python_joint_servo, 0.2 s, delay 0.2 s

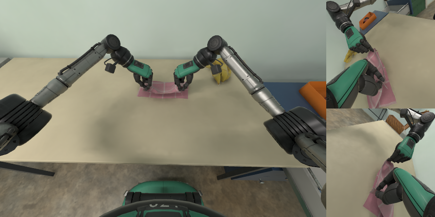R joints 60 26 -41 77 80 -85 -56, 557 -83 848, -1 1 -100, 3 100 1, 0, tips 15 37 124, 17 50 125, 6 45 63, -10 43 56, -22 42 51. L joints 68 30 -55 74 90 -79 -58, 562 86 846, -1 1 -100, 1 100 1, 0, tips 7 -45 120, 18 -51 123, 6 -45 63, -11 -43 56, -22 -42 51. Torso joints 215. Base. Head 0 45. Camera 148 0 1254, 58 0 -81, 0 -100 0
right.servo_j([1.047, 0.447, -0.719, 1.337, 1.388, -1.481, -0.973])
right.gripper.move(0.000)
right.move_thumb(0.015, 0.037, 0.124)
right.move_index(0.017, 0.050, 0.125)
right.move_middle(0.006, 0.045, 0.063)
right.move_ring(-0.010, 0.043, 0.056)
right.move_little(-0.022, 0.042, 0.051)
left.servo_j([1.189, 0.520, -0.956, 1.287, 1.569, -1.378, -1.012])
left.gripper.move(0.000)
left.move_thumb(0.007, -0.045, 0.120)
left.move_index(0.018, -0.051, 0.123)
left.move_middle(0.006, -0.045, 0.063)
left.move_ring(-0.011, -0.043, 0.056)
left.move_little(-0.022, -0.042, 0.051)
torso.move(0.215)
base.move(0.000, 0.000, 0.000)
head.move(0.001, 0.786)

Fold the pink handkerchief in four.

right.servo_j([1.097, 0.422, -0.716, 1.283, 1.393, -1.506, -0.981])
right.move_thumb(0.018, 0.064, 0.113)
right.move_index(0.022, 0.024, 0.111)
right.move_middle(0.006, 0.044, 0.063)
right.move_ring(-0.010, 0.042, 0.056)
right.move_little(-0.021, 0.042, 0.051)
left.servo_j([1.232, 0.489, -0.948, 1.227, 1.575, -1.409, -1.024])
left.move_thumb(0.017, -0.060, 0.114)
left.move_index(0.020, -0.035, 0.115)
